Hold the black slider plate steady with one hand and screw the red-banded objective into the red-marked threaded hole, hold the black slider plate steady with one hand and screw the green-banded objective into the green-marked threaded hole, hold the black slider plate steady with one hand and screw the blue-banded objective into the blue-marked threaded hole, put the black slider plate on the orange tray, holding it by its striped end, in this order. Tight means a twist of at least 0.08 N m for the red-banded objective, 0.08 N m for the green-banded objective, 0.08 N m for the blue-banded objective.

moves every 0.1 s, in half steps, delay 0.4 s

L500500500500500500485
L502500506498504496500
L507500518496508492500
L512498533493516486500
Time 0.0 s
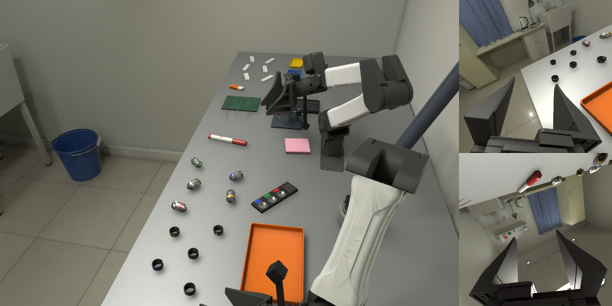C536 R526644507402514483514484402075 L490646341415522548553549570075

L518494551489522479500
L521490559483528477500
L523490561479528477500
L521490561479528477500
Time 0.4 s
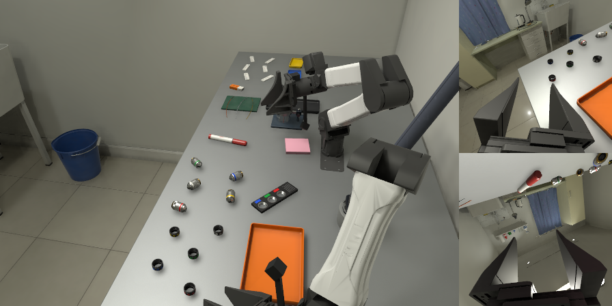C536 R526644507402514483514484402075 L491646343418526551557547567060

L521488563477528481500
L519488565475526483500
L517488567473526487500
L519486569473526489500
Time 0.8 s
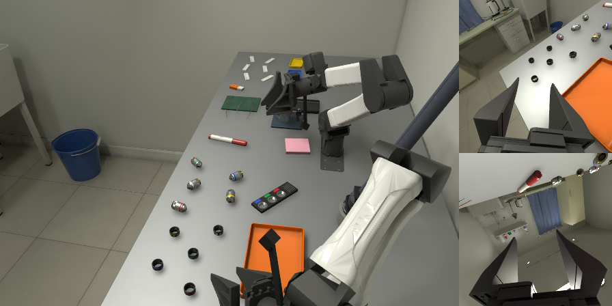C536 R526644507402514483514484402075 L495644355434544561575543550060

L519486569470526495500
L515486561474522499500
L510486549480516501500
L504488532477528519500
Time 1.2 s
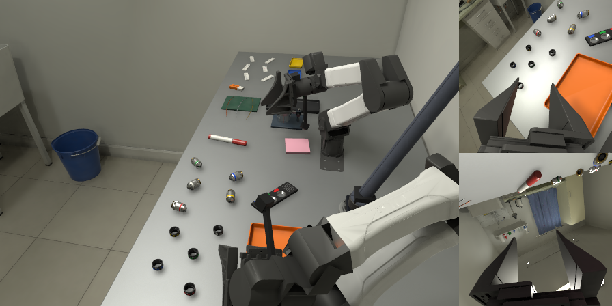C536 R526644507402514483514484402075 L500643368453562563588540526060

L497492516466556544500
L496494504459578562500
L496496500455588570500
L498496500454588572500
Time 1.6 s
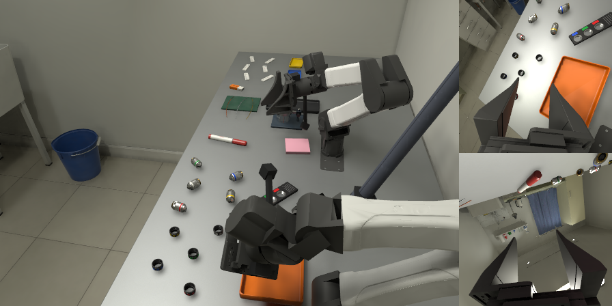C536 R526644507402514483514484402075 L504641379463572558591542505060

L496498500455586570500
L496498500455588568500
L494498500455588570500
L494498500455588570500
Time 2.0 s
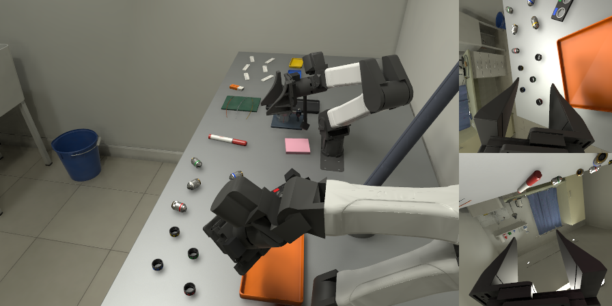C536 R526644507402514483514484402075 L504640380463573557554567449060

L496498500455588570500
L496496502455588570500
L496498502457588570500
L498496502456588572500
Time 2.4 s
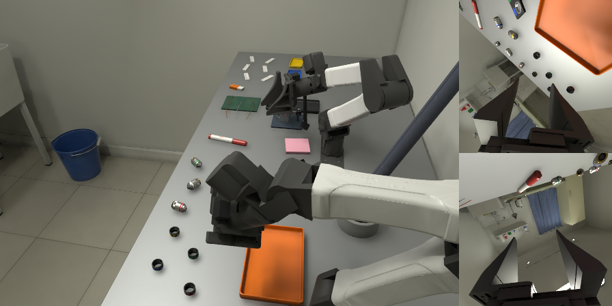C536 R526644507402514483514484402075 L504640380464573557481554418060

L496494502456588572500
L498498502455588570500
L498500500455588570500
L504504510463572552500
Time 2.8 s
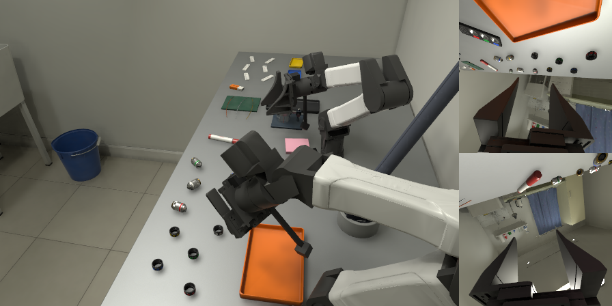C536 R526644507402514483514484402075 L504641380464574557419506441060

L513510527479544523500
L524520547486526499500
L533532564487526487500
L538534578487530485500
